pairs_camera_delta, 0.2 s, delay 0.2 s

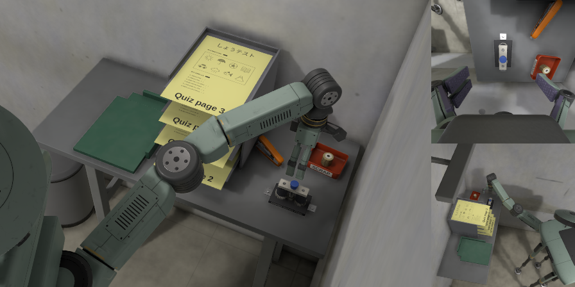R 225 39 1304, -5 66 75, 40 -67 62, 120. Base. Camera 1982, 5 -66 -75

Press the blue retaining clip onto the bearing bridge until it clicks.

done
